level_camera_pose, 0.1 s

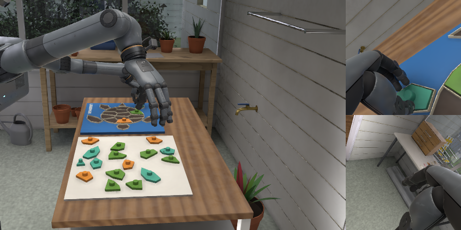R -40 330 904, 0 100 0, 62 0 -79, 96, tips 17 -13 122, 29 106 123, 6 107 125, -18 107 121. L -166 707 2102, 2 100 1, -97 2 -23, 28, tips 16 -25 123, 26 -70 124, 6 -69 125, -13 -42 58. Base. Camera 1560, 2 35 94, 100 -4 0
R490583476500600500562500421096t500500500i500500500m500500500r500500500 L459677776502600501403502477028t500500500i500500500m500500500r500500500 B500500500

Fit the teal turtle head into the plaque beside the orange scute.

R490582476500600500562500421096 L459672772502600501402502482039t500506500i501495500m500495500r500502506
